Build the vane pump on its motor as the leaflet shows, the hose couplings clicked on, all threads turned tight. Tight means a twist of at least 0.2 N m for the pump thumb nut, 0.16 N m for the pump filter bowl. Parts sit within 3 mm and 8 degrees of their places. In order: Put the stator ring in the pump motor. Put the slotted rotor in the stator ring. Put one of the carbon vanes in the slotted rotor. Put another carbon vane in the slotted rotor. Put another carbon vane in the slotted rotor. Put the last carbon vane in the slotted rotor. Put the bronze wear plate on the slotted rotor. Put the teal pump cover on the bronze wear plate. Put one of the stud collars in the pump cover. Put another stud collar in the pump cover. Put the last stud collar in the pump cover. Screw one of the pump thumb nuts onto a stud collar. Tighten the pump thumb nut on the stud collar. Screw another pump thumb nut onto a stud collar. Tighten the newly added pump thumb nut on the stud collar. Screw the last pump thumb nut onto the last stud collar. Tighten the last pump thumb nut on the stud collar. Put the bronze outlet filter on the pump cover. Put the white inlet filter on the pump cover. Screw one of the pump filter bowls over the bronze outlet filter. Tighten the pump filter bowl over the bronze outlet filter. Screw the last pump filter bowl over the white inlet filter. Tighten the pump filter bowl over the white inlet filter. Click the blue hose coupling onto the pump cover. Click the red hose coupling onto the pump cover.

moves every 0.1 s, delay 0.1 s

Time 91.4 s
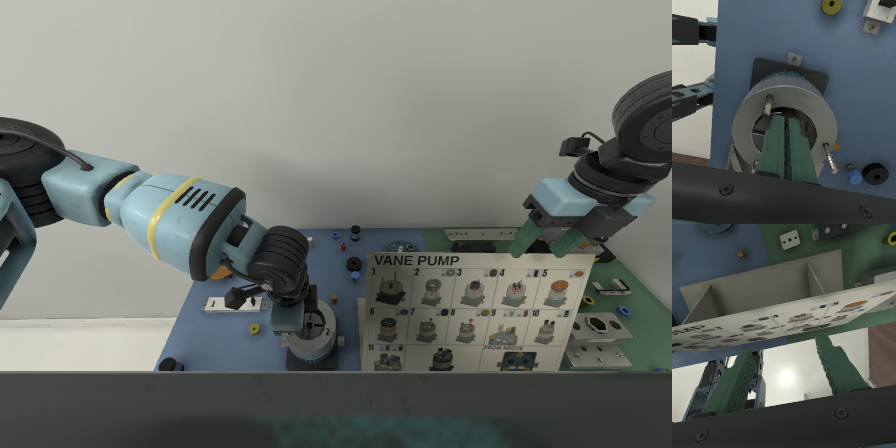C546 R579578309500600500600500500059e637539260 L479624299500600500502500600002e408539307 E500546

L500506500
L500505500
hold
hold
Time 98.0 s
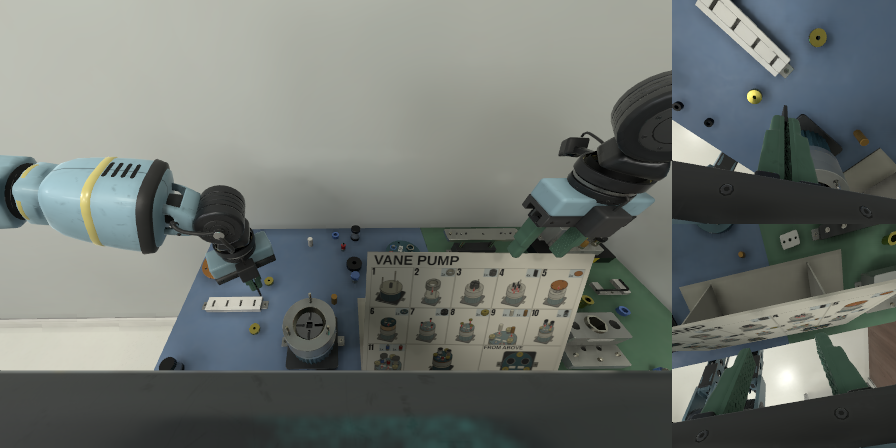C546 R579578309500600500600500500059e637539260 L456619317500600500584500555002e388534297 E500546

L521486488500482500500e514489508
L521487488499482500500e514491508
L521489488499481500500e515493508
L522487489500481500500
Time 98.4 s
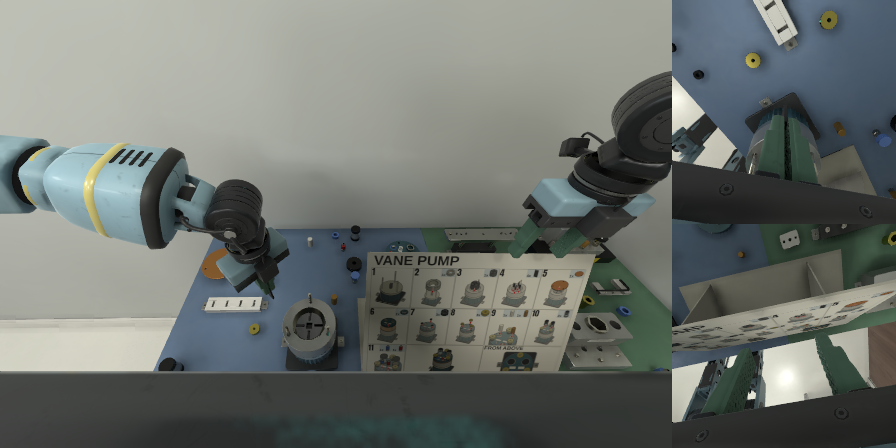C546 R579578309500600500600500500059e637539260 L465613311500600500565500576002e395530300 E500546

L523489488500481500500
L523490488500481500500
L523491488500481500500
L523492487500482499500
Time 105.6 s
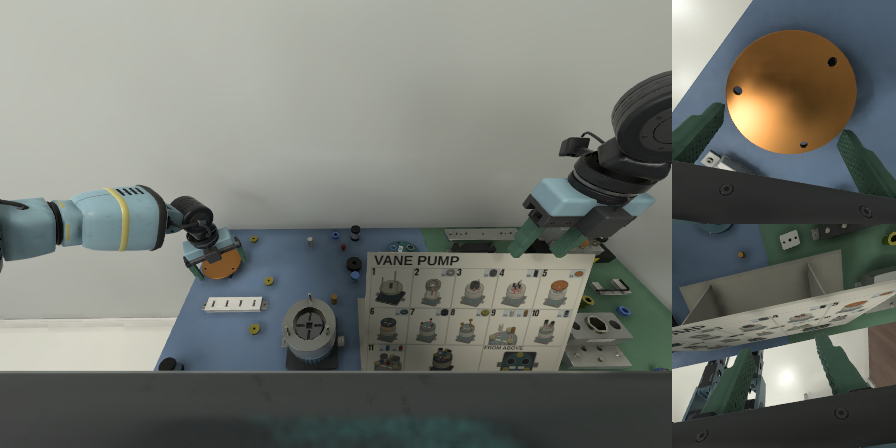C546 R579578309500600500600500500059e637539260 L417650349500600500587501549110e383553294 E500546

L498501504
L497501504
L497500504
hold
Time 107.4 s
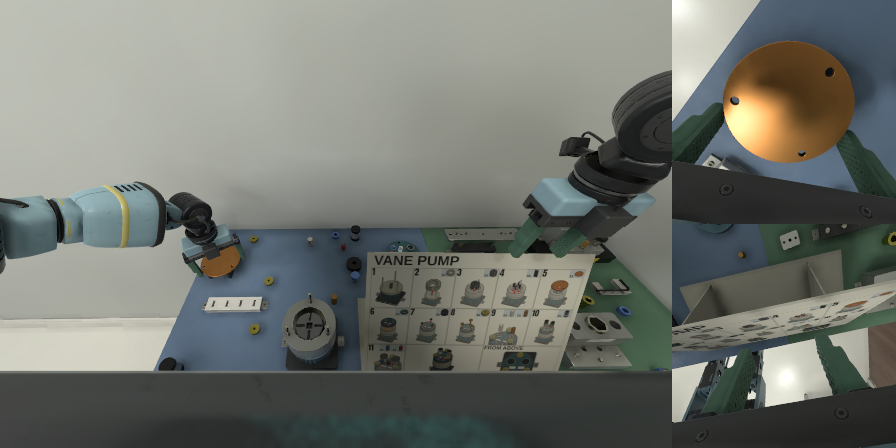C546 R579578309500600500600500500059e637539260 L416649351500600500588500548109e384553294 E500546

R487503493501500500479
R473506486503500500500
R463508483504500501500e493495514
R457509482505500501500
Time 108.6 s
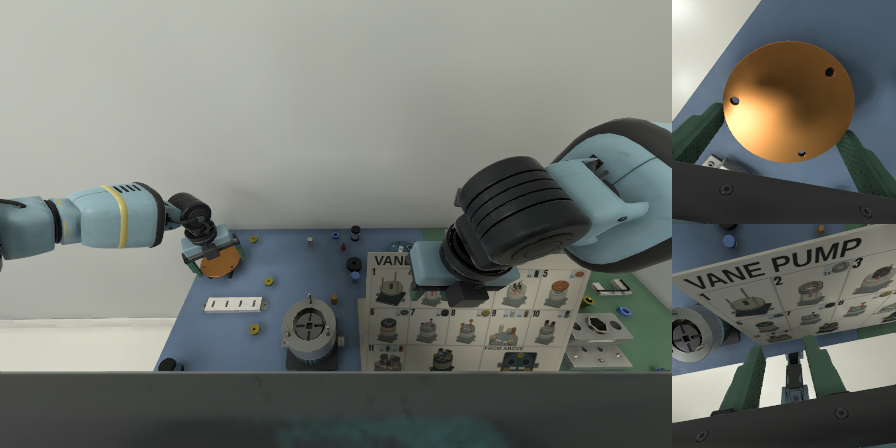C546 R530591296497598520600503501038e605535297 L416648351500600500588500548109e383553293 E500546

R453517502505500502500e447506527
R454520504505500502500e448510522
R456523507506500501500
R460526508506500501500
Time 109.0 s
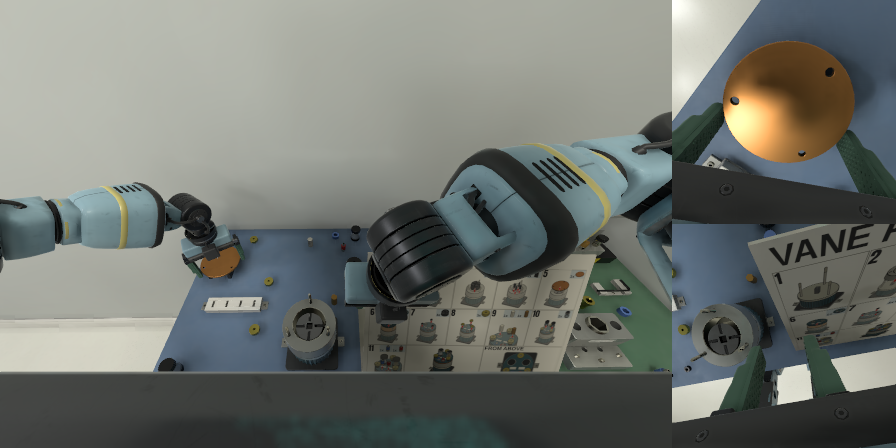C546 R511597297496596526600504501038e587537306 L416649351500600500588500548109e383553294 E500546

R469534508505500501500
R479541507504500501500
R490541504503500501500
R498535502e495520499
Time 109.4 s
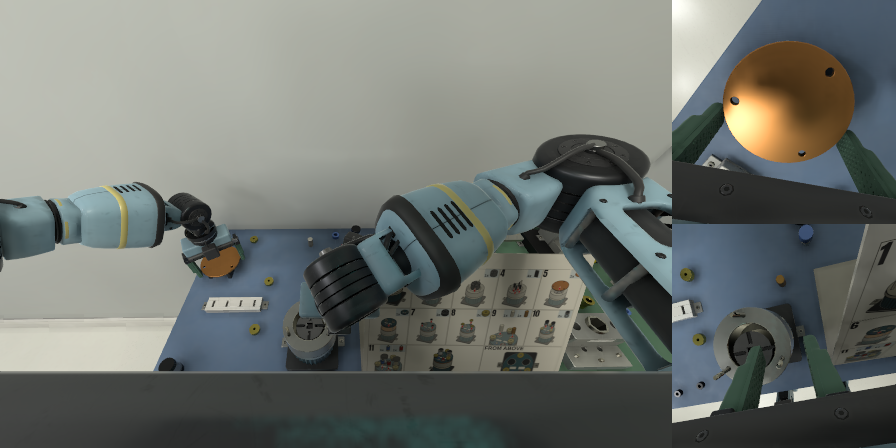C546 R497612301496594533600504501038e570547310 L416649351500600500588500548109e383553294 E500546

R501520500
hold
R501501500
hold
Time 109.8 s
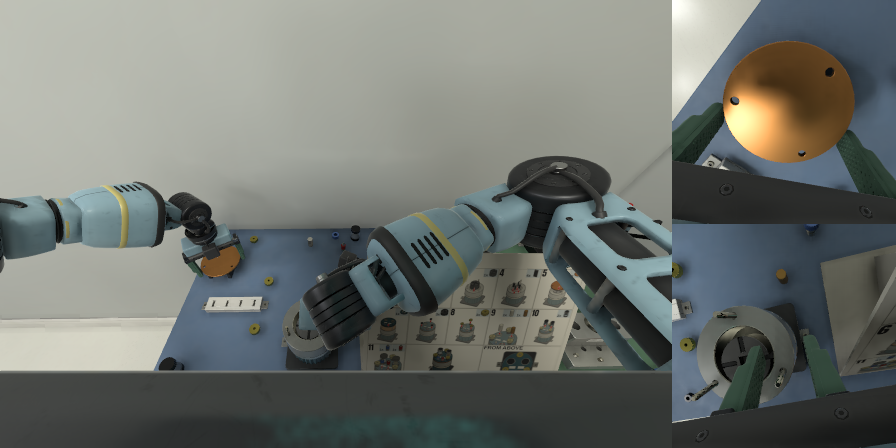C546 R496622301495594534600505501038e569553310 L416649351500600500588500548109e383553294 E500546

hold
hold
R501501500
R501503500
R502505500
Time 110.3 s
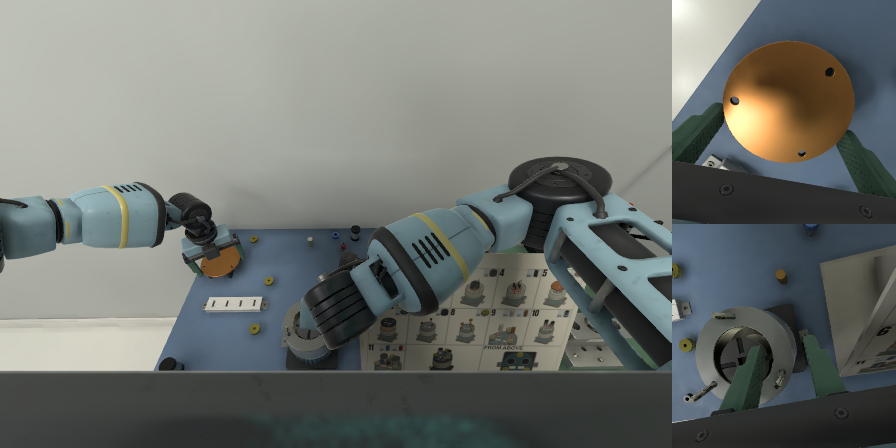C546 R497622301495594534600505501038e569553310 L416649351500600500588500548109e383553294 E500546

R502505500
R501505500
R500506500
R500506499
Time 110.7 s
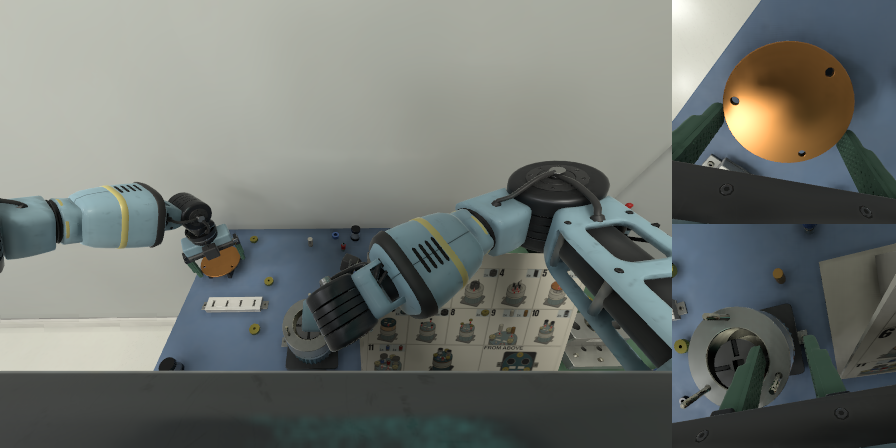C546 R497625302495594534600505501038e570555310 L416649351500600500588500548109e383553294 E500546

R500504499
R501502500
hold
hold
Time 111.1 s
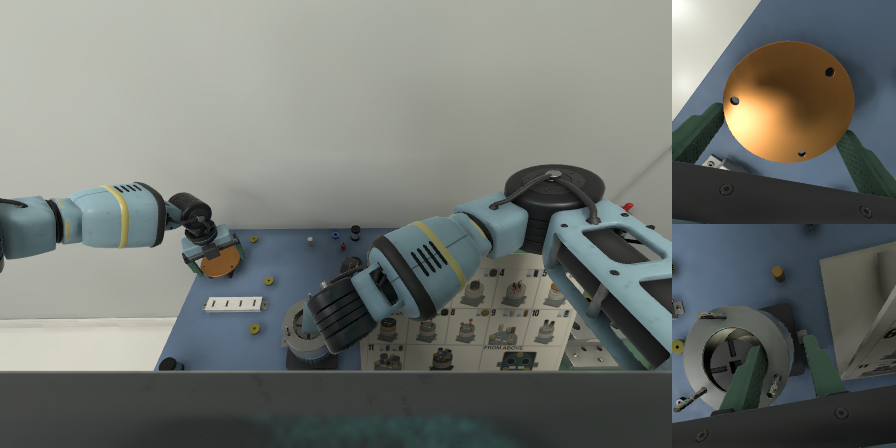C546 R497626301495594534600505501038e570555310 L416649351500600500588500548109e383553294 E500546

hold
R499500500
R499501500
R498501500
R498501500
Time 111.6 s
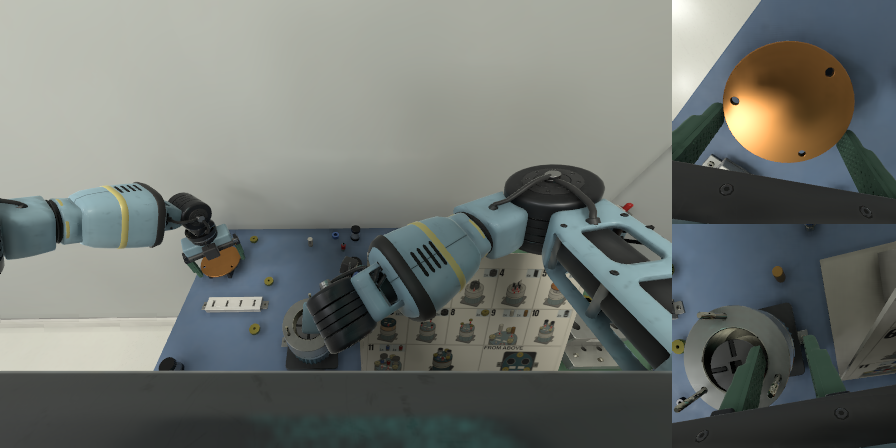C546 R497626301495594534600505501038e569555310 L416649351500600500588500548109e383553294 E500546

R498501500
R498501500
hold
hold
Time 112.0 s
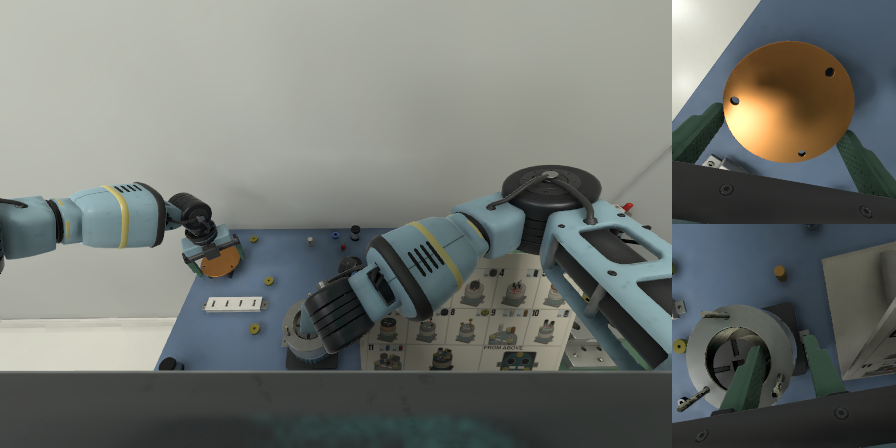C546 R496626301495594534600505501038e569556310 L416649351500600500588500548109e383553294 E500546

hold
R500499500
R500497500
R500491500
R500486500
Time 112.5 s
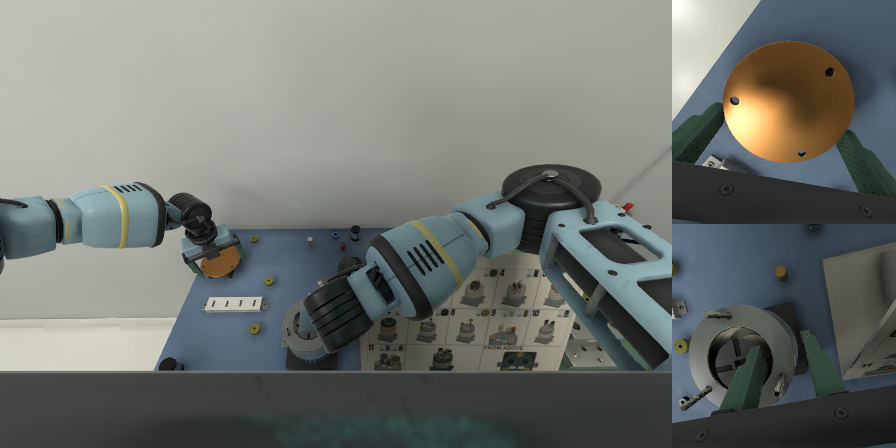C546 R496625301495594534600505501038e569555310 L416649351500600500588500548109e383553294 E500546

R500490500
hold
hold
hold
R500484500e500487501
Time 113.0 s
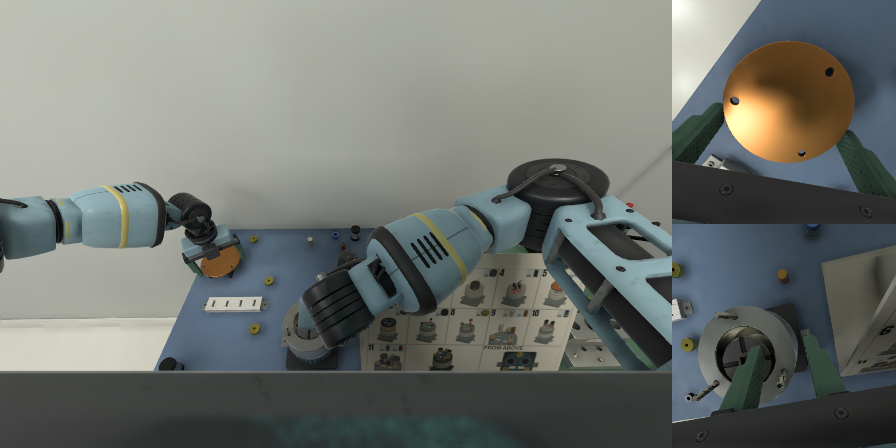C546 R496622301495594534600505501038e569553310 L416649351500600500588500548109e383553294 E500546

R502469499e503477501 L501496500
R510461497498500500500 L502484498
R520460494495500499522 L506472495
R531464491494500499500 L517464489
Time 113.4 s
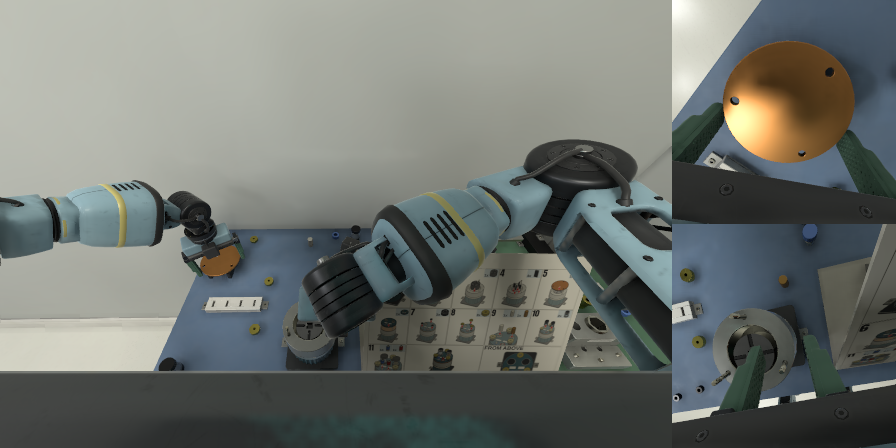C546 R499608300495594532600505501040e575543309 L417644351500600500588500548109e382549292 E500546

R540471491495500499500 L526461481e494476495
R545477493495500499500 L533463475e496476496
R546480495494500499500 L536467472499499499500e499480498
R547482497494500499500 L538472471e503483501
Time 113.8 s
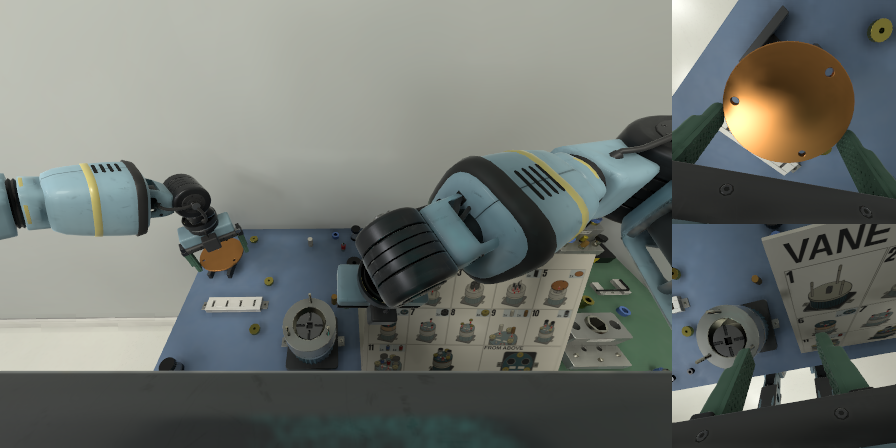C546 R516596297496597525600504501060e596537302 L428629342500600501587500548109e380540291 E500546

R548483499495500499500 L539473471
R548485501495500499500 L540475470
R548486503494500498500 L541477469
R548486506495500498500 L542479469
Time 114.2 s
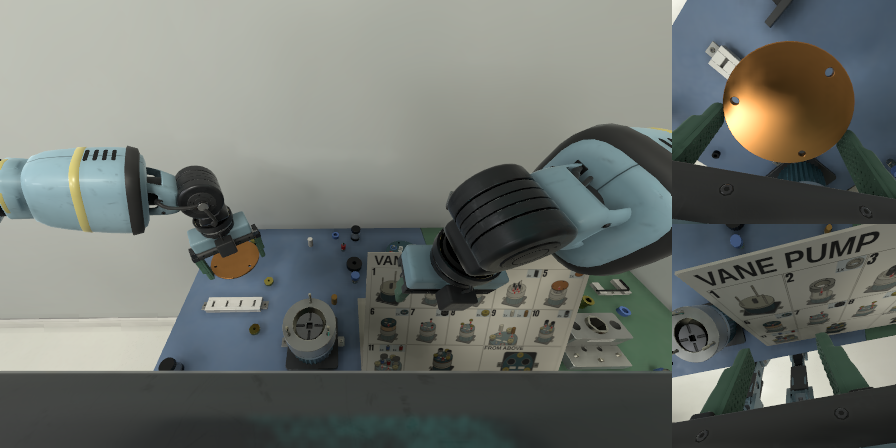C546 R537589297497599516600503501060e619536286 L445618329500600500587500549109e383534293 E500546

R548487508495500499500e538500456 L542481469
R548488510495500499500 L542482469500499500500
R548488513495500499500 L542483468e529485515
R547489515494500499500 L542487467e533487516
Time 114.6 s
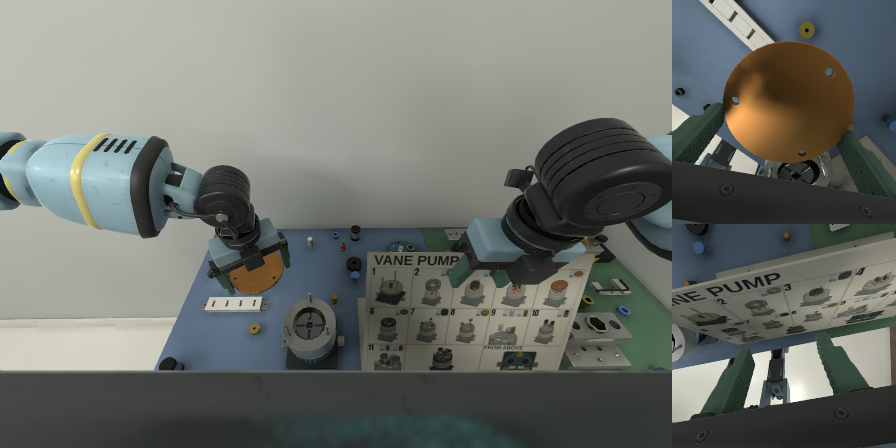C546 R558583301498600509600502501060e633537268 L463610315500600501587500550109e394528299 E500546

R545490517495500498500 L542491468e537490516
R539491517496500498500 L543498469e541495517
R531493515496500499500 L539507470e543502516
R517496510 L526518480e532510513
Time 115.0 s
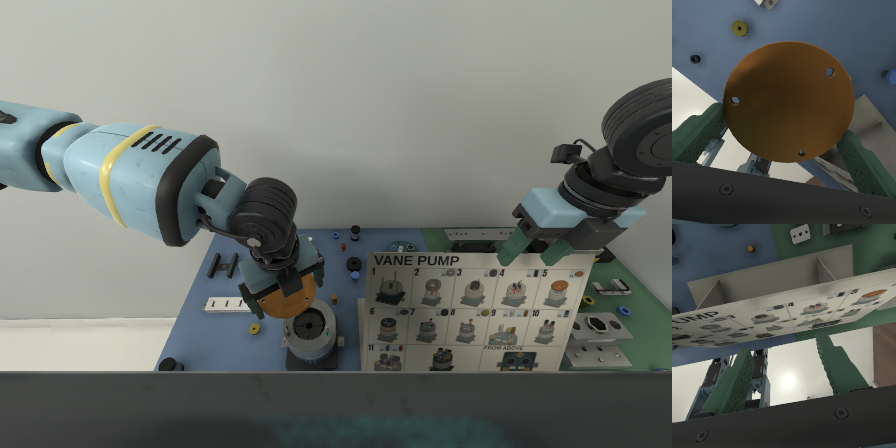C546 R577579307499600501600501501060e637538260 L481608300500600501587500550109e411526306 E500546

L512524491500499500500e519514508
L503518497e508511504
Le502502501
hold
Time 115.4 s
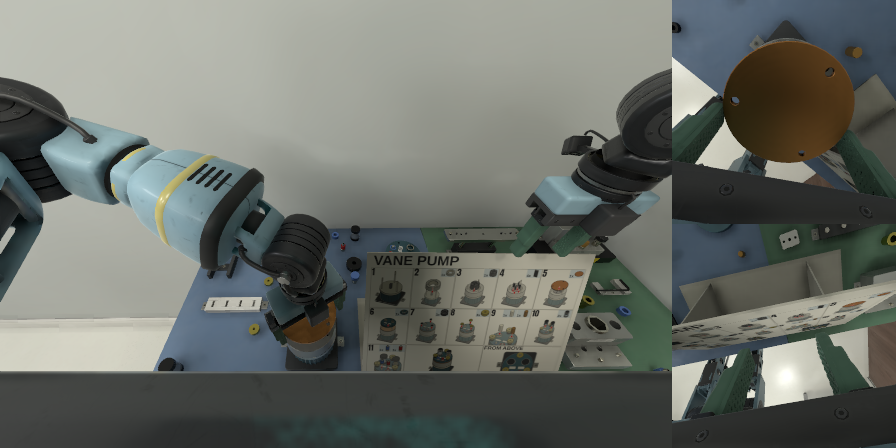C546 R579578309499600500600501501060e637538260 L487616296500600500586500551109e416530308 E500546

L500499500
L500498500500501500500
L499500500500502501500
L499501500501503501500
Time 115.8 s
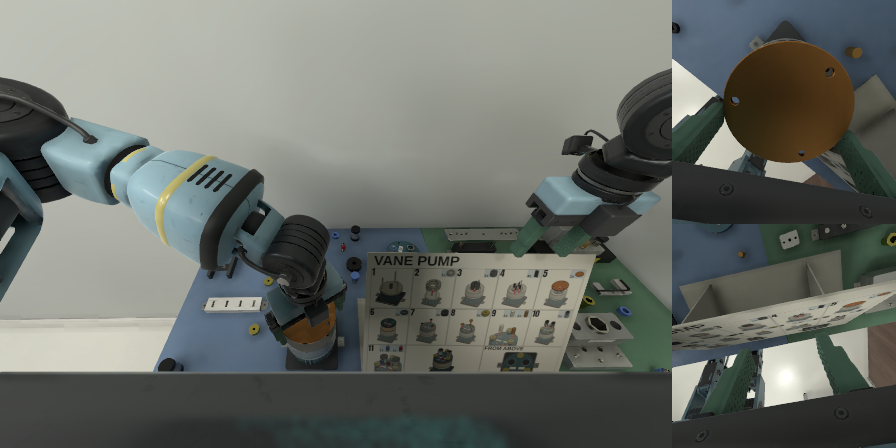C546 R579578309500600500600500501060e637538259 L486616296500600500587500550109e416530308 E500546

L500502500
L500503500
L500504500
L500505500
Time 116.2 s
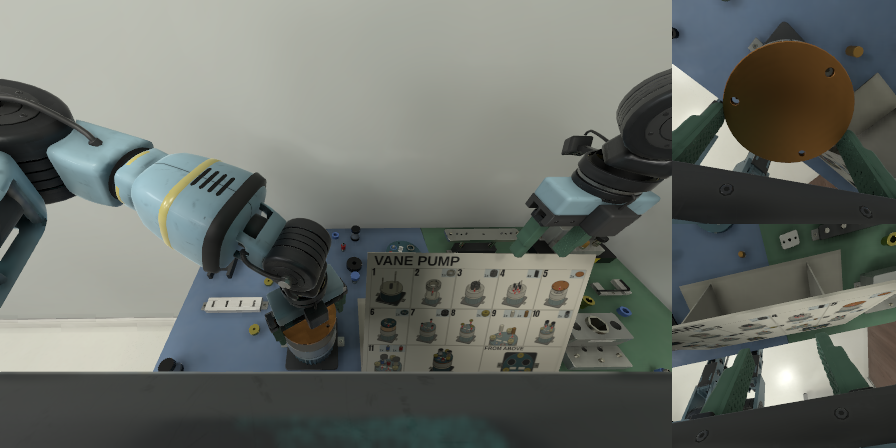C546 R579578309500600500600500501060e637538259 L486617296499600501588500548109e417531308 E500546

L500505500
L500504500
L500504500
L500505500
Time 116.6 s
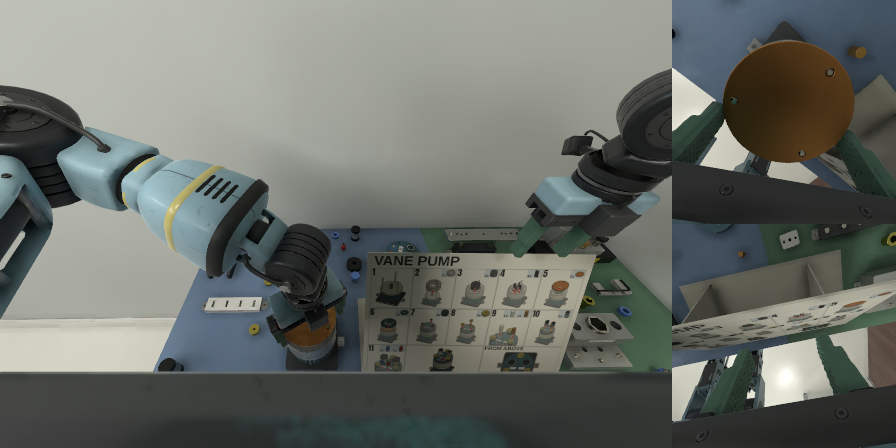C546 R579578309500600500600500501060e637538259 L486620296499600501588500548109e417533309 E500546

L500505500
L500504500
L500504500
L500504500
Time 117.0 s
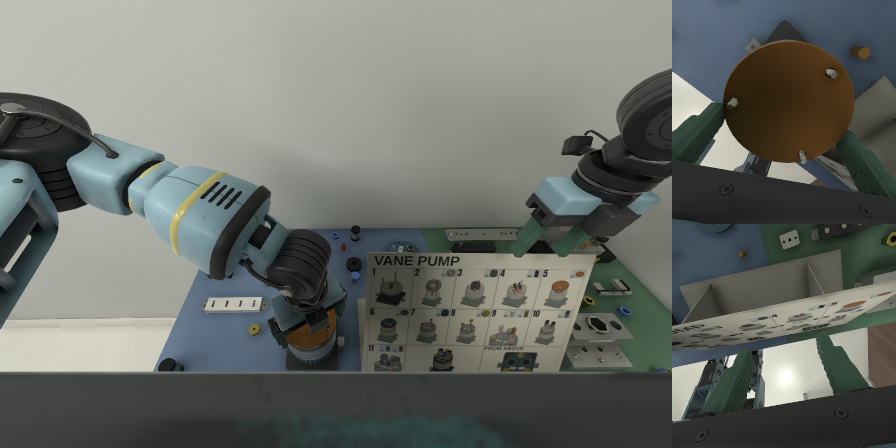C546 R579578309500600500600500501060e637538259 L486622296499600501588500548109e418534309 E500546

L500504500
L500505500
L500505500
L500504500
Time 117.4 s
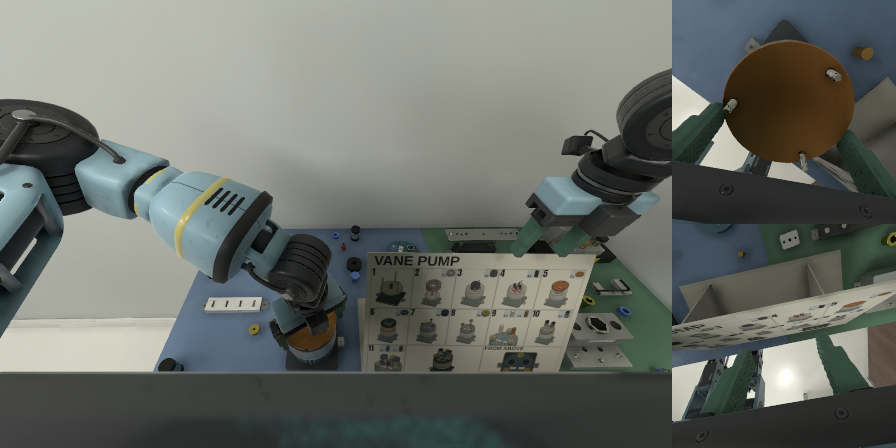C546 R579578309500600500600500501060e637538259 L486625296499600501588500548109e418536310 E500546

L500502500
hold
hold
hold
Re500494498
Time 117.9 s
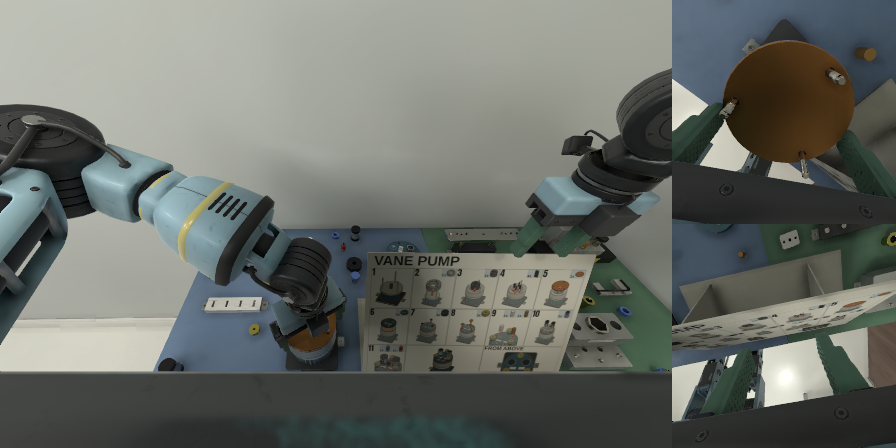C546 R579578309500600500600500501060e637538259 L486626296499600501588500548109e419537310 E500546

Re500489497
Re499487497
Re499487497
Re499486496
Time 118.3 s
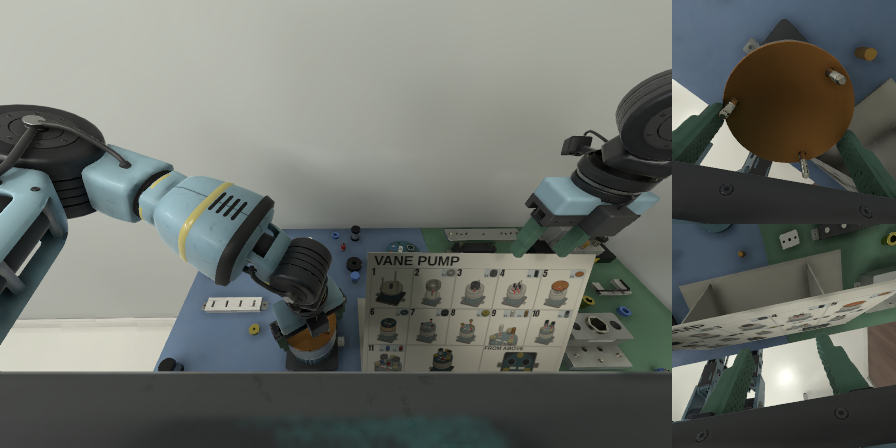C546 R579578309500600500600500501060e637535259 L486626296499600501588500548109e419537310 E500546

Re499486496
Re498486497
Re498487497
Re497485497
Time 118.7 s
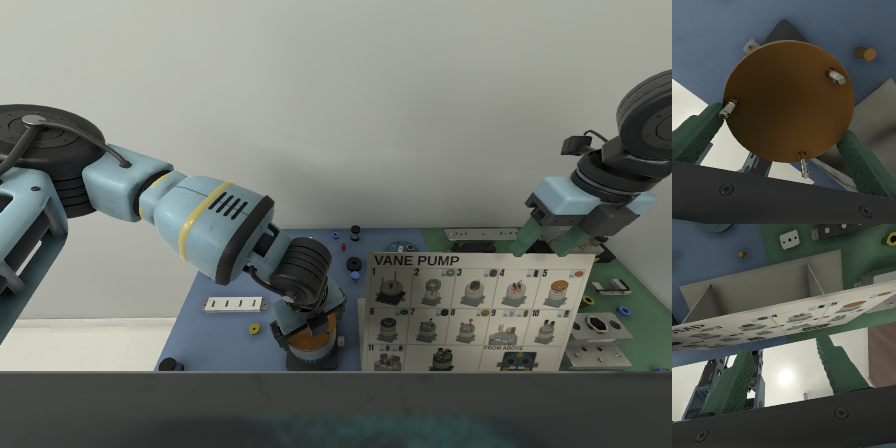C546 R579578309500600500600500501060e636527257 L486626296499600501588500548109e419537310 E500546

Re497484496
Re496484497
Re496483496
R499500500e495482497
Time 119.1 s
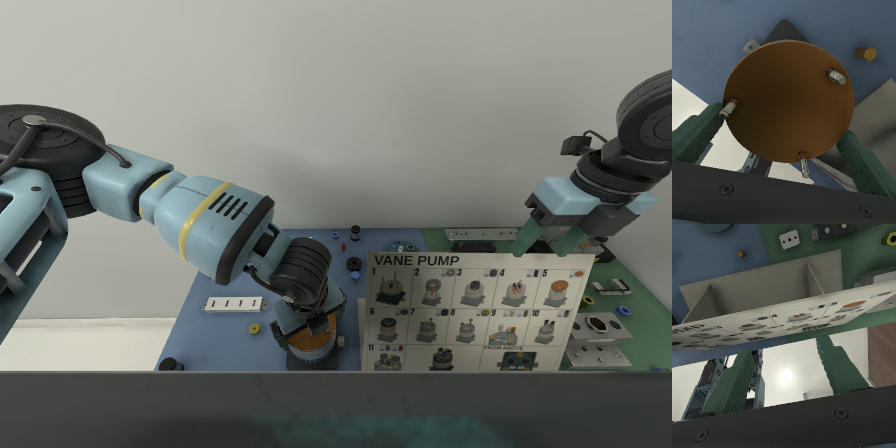C546 R579578309500600500600500501060e635522256 L486626296499600501588500548109e419537310 E500546

Re494480497
hold
Re498493499
hold
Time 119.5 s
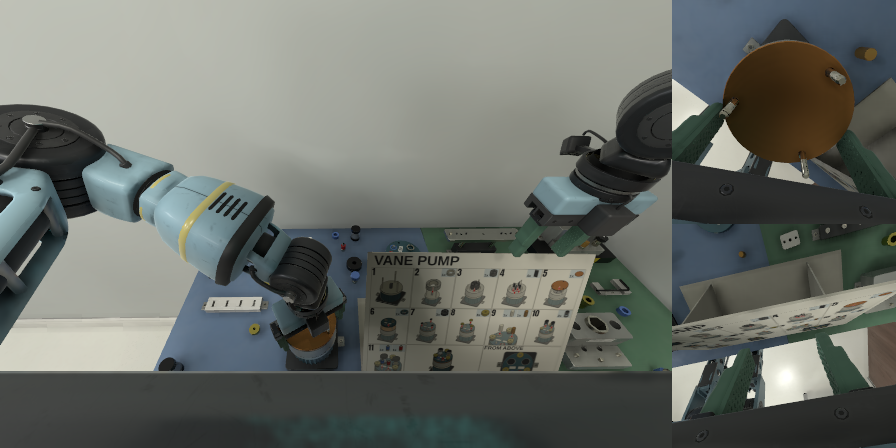C546 R579578309500600500600500501060e633514254 L486626296500600501588500548109e419537310 E500546

hold
hold
L500500500500500500510
hold
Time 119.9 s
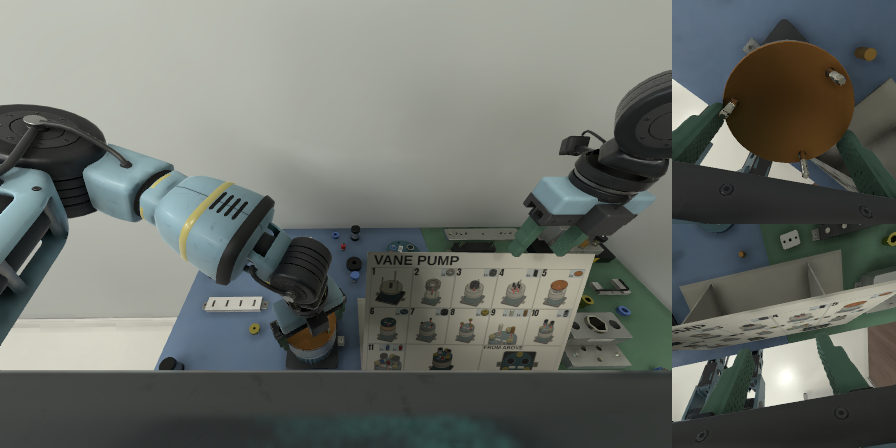C546 R579578309500600500600500501060e633514254 L486627296500600501588500548109e419537310 E500546

R501500502500502500530
R502501513500508500500e497500509 L500500498
R502503523500514500500e494503517 L501500497e500502501
R501506528500517500500e494507521 L501500497e504498501
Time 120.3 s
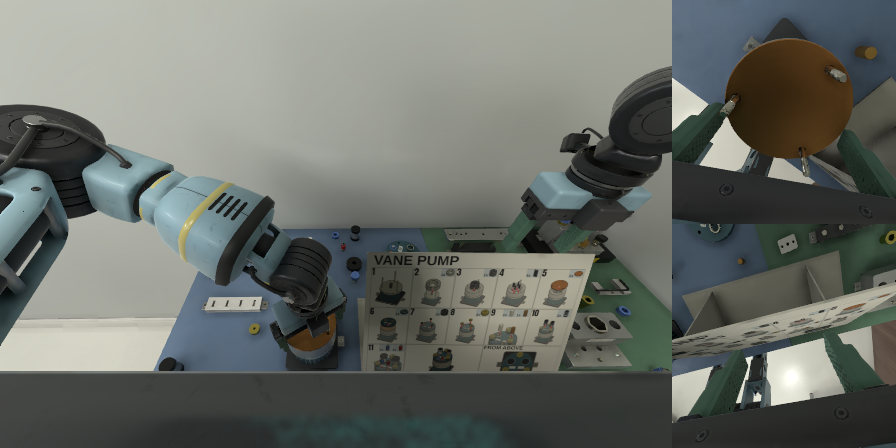C546 R580578313500600500600500492082e632514256 L487626295500600501588500548110e419537310 E500546

R499506530500517500500e493508522 L501496498e504493499
R498510529500517500500e492511524 L501483498
R496510528501518500500e491511523 L500466500
R495512526501518499500e490511523 L493457501500503500500
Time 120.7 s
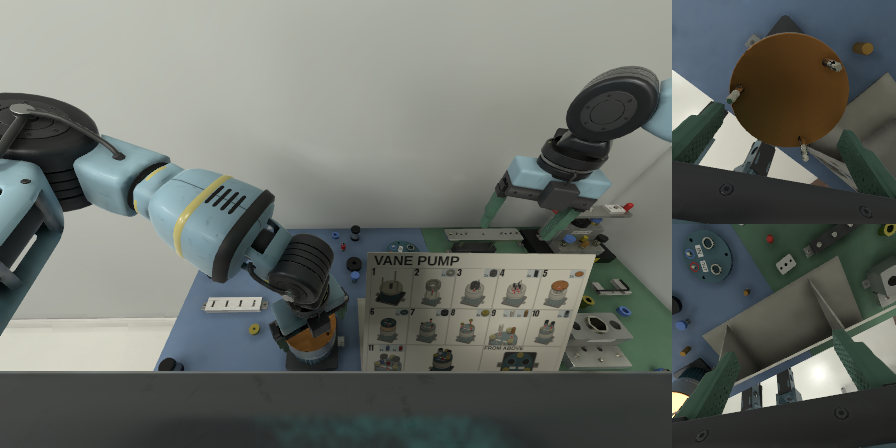C546 R579582327500600500593500463090e628519268 L487619295499600501588500548110e418531309 E500546

R493514526500518499500e489510523 L485454502500506500500
R492515525500518500500 L473459504500508500500
R491516524501518500500 L463466506500509500500
R490516523501517500500 L457471508500509500500
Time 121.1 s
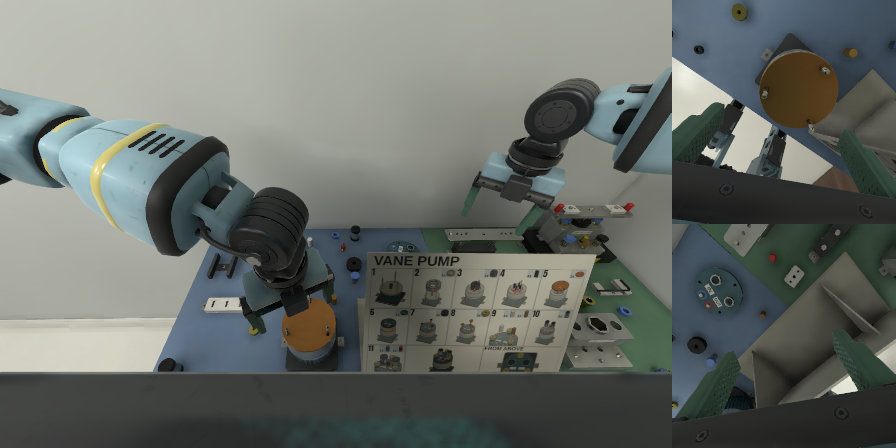C546 R576589338500600500579500439090e622521278 L476601296500600501593500538110e403521301 E500546

R489518522500517500500 L454475508499508500500e450493468
R489520520500518500500 L453478508499508500500e452497465
R489520519501518500500 L453480509500509500500e454501463
R489523518500517500500 L452484508500509500500e457507463
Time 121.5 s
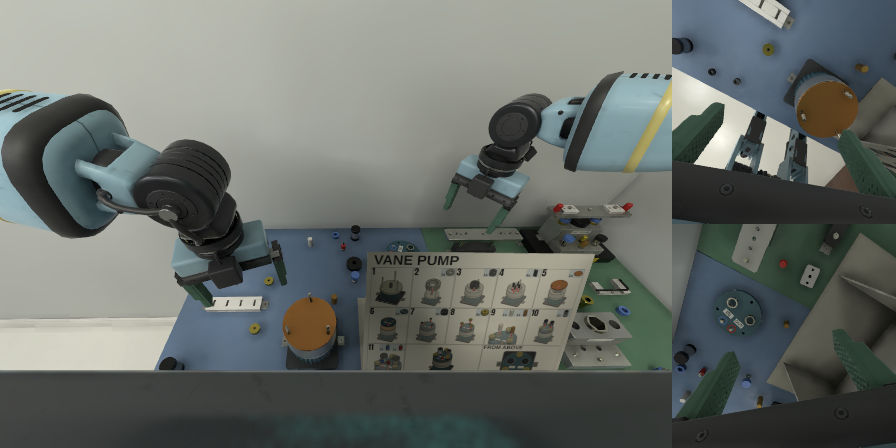C546 R571598348500600500560500420090e615524287 L456591301500600500597500526110e381520287 E500546

R489521518501517500500 L451484508500509500500e461509461
R488522516501518500500 L450484509500509501500e466511461
R488521515501518500500 L450483509501509501500e471512461
R488524513500517500500 L450485509500509501500e474515463
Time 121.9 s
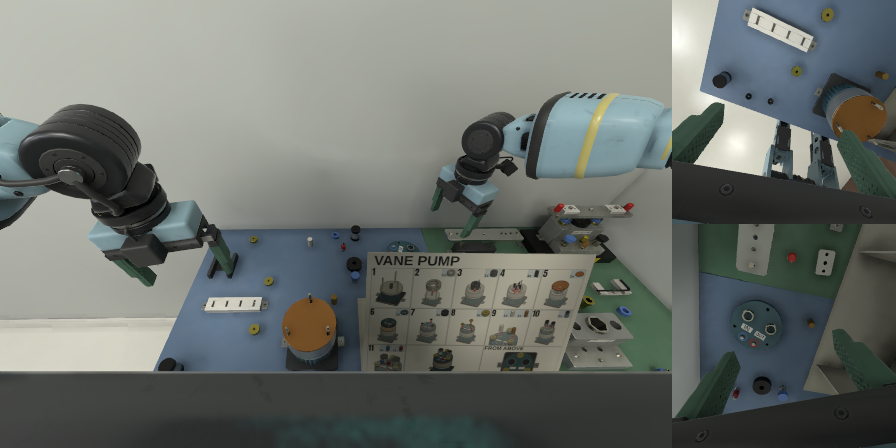C546 R566607355500600500536500407090e607528294 L434583305501600501599499512110e365525269 E500546

R488527512500517500500 L452487509500508501500e480515468
R489525512500518500500 L457488508500507500500e485512472
R490526510500518500500 L466491506500506500500
R490526510501518500500 L481495503
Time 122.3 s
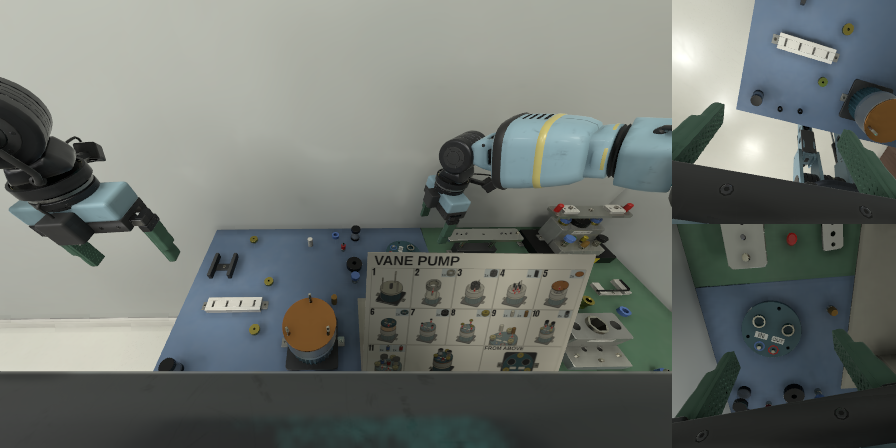C546 R561619360500600499510500400090e600534300 L416578308501600500600499501110e358531256 E500546

R490527509501517499500e487523509 L494498501500501501500
R491529507500517500500 L500500501
R493529505500518500500
R494529504500518500500
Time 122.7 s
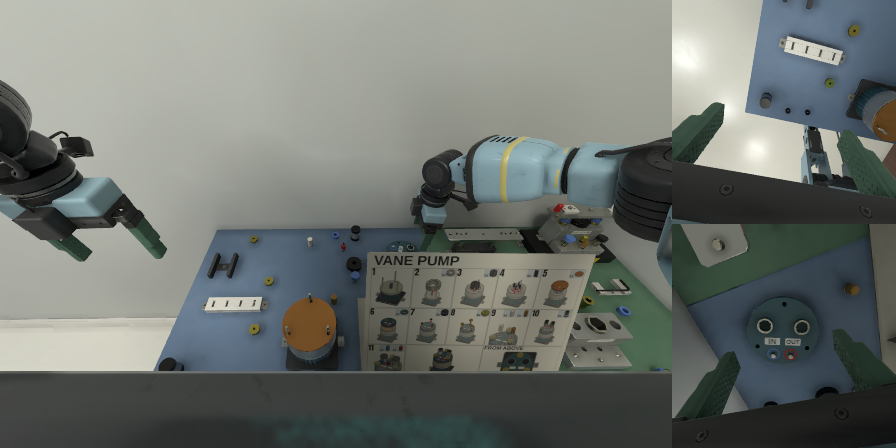C546 R557631363500600500482500402090e594544304 L414578308500600500600500500110e357531256 E500546

R495529503500517500500
R497529502501513500500
R499526501501509500500
R500515500
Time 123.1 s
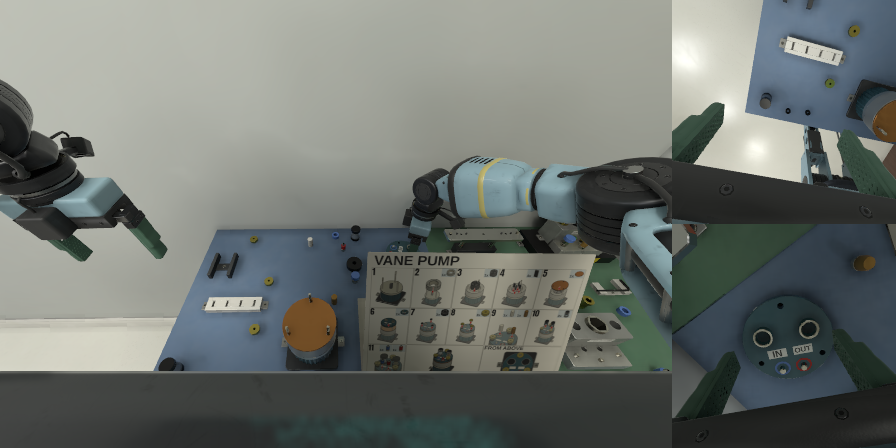C546 R555644364500600500463500407090e590552305 L414578308500600500600500500110e357531256 E500546

R500504500500501500500
hold
R500500499
R500502499
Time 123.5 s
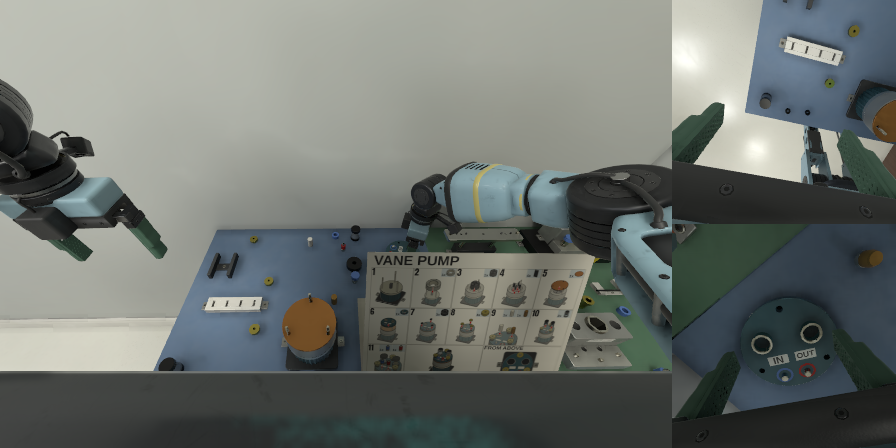C546 R555645364500600500462500408090e589553305 L414578308500600500600500500110e357531256 E500546

R500506499500499500500
R500510498500498500500
R499513498e495505501
R499513499
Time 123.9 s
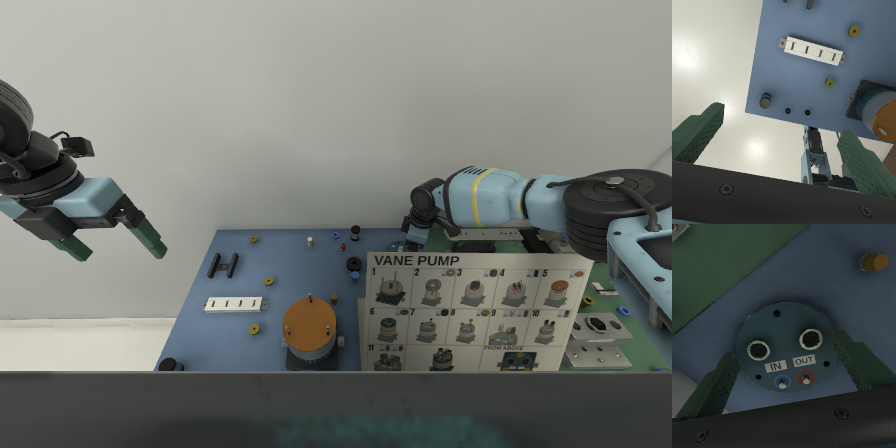C546 R555649363500600500463500407090e588555306 L414578308500600500600500500110e357531256 E500546

R500509500
R501506500
hold
hold
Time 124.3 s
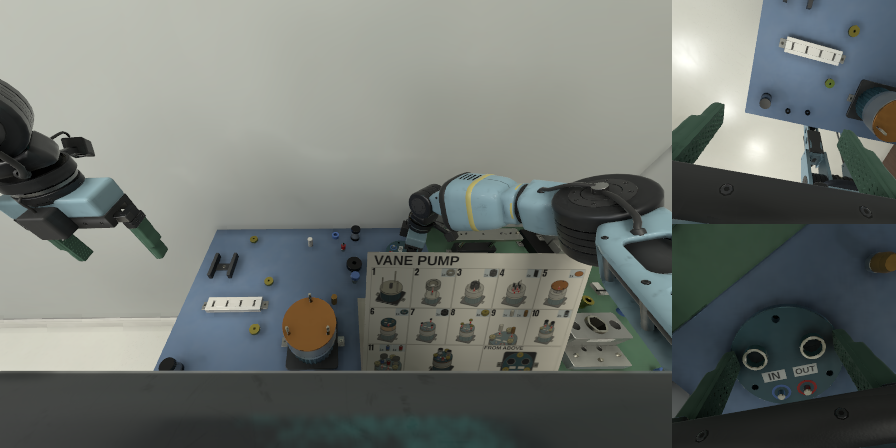C546 R555652363500600500463500407090e587557306 L414578308500600500600500500110e357531256 E500546

R500500500500500499460
R500500500500500499460
R500500500500500500460
R500500500500500500490
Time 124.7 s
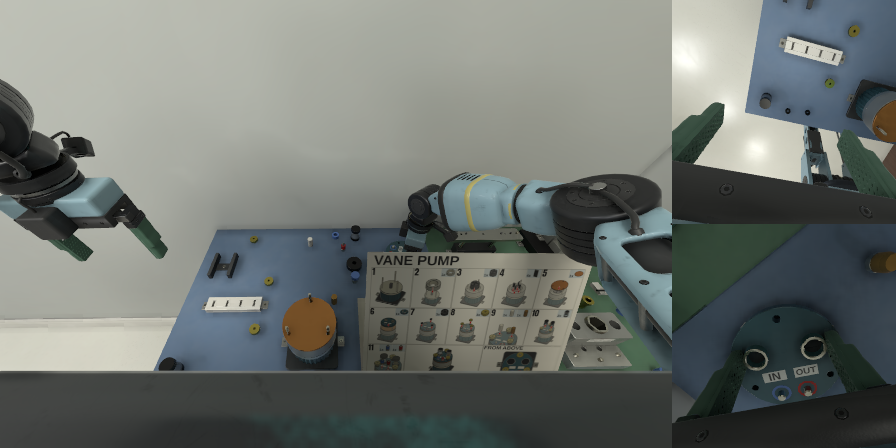C546 R555652363501600500463500407076e587557306 L414578308500600500600500500110e357531256 E500546

R500500500500500500490
R500500500500500501490
hold
R500500500500500500500
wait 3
R499486500500498500500
